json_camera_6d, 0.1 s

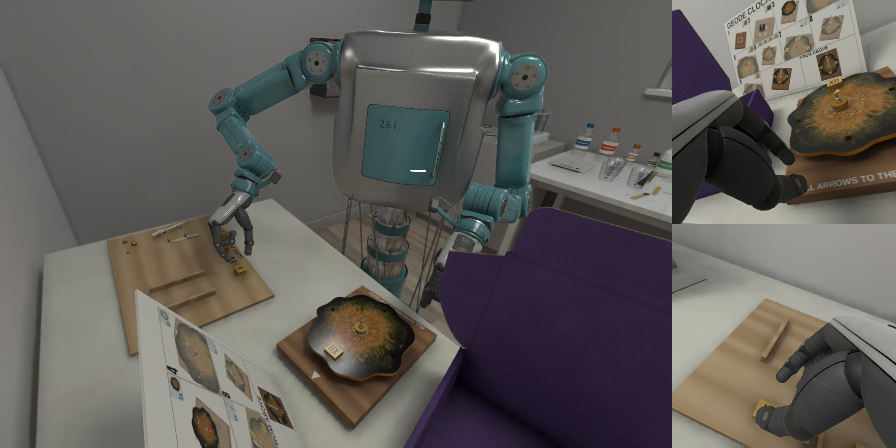R -223 66 713, 22 96 14, -80 26 -53, 17, tips 15 24 124, 15 70 125, 6 43 74. L 171 140 597, -38 86 35, 34 -22 92, 5, tips 15 -32 124, 16 -61 125, 6 -44 75. Base. Camera 1288, 5 -86 -50
{"right": {"position": [-0.223, 0.066, 0.713], "rotation": [0.550, -0.011, -0.835, -0.805, 0.262, -0.533], "gripper": 0.017, "thumb": [0.015, 0.024, 0.124], "index": [0.015, 0.070, 0.125], "middle": [0.006, 0.043, 0.074]}, "left": {"position": [0.171, 0.140, 0.597], "rotation": [-0.859, -0.469, 0.206, 0.339, -0.217, 0.915], "gripper": 0.005, "thumb": [0.015, -0.032, 0.124], "index": [0.016, -0.061, 0.125], "middle": [0.006, -0.044, 0.075]}, "base": [0.000, 0.000, 0.000]}

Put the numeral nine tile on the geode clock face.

{"right": {"position": [-0.223, 0.067, 0.714], "rotation": [0.550, -0.010, -0.835, -0.804, 0.263, -0.533], "gripper": 0.017, "thumb": [0.015, 0.024, 0.124], "index": [0.015, 0.070, 0.125], "middle": [0.006, 0.043, 0.074]}, "left": {"position": [0.171, 0.140, 0.597], "rotation": [-0.859, -0.469, 0.206, 0.339, -0.218, 0.915], "gripper": 0.005, "thumb": [0.015, -0.032, 0.124], "index": [0.015, -0.062, 0.125], "middle": [0.006, -0.044, 0.075]}, "base": [0.000, 0.000, 0.000]}
